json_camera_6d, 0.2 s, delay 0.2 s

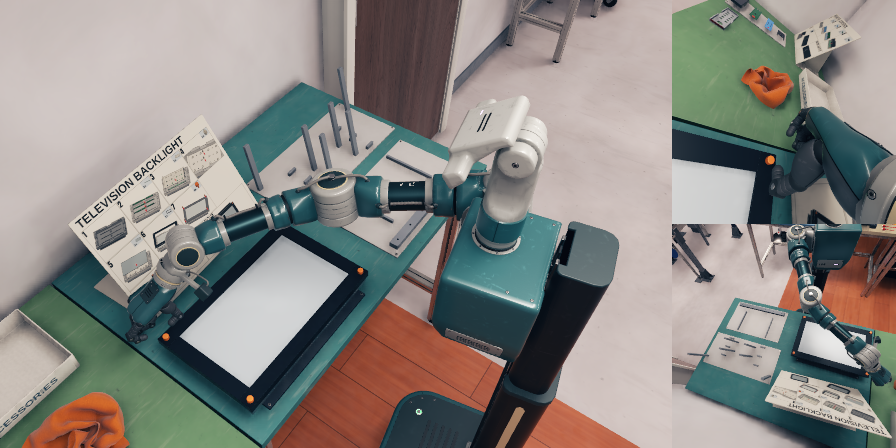R -383 233 1285, -5 69 73, -78 43 -46, 33, tips 15 12 110, 16 75 108, 7 44 74, -10 40 66, -21 39 59. Base. Camera 1205, -1 -65 -76
{"arm": {"position": [-0.383, 0.233, 1.285], "rotation": [0.625, 0.587, -0.515, -0.779, 0.430, -0.456], "gripper": 0.033, "thumb": [0.015, 0.012, 0.110], "index": [0.016, 0.075, 0.108], "middle": [0.007, 0.044, 0.074], "ring": [-0.010, 0.040, 0.066], "little": [-0.021, 0.039, 0.059]}, "base": [0.000, 0.000, 0.000]}

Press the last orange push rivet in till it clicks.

{"arm": {"position": [-0.326, 0.168, 1.245], "rotation": [0.626, 0.585, -0.516, -0.779, 0.429, -0.458], "gripper": 0.027, "thumb": [0.016, 0.018, 0.106], "index": [0.016, 0.075, 0.108], "middle": [0.007, 0.043, 0.073], "ring": [-0.010, 0.040, 0.067], "little": [-0.021, 0.039, 0.059]}, "base": [0.000, 0.000, -0.001]}
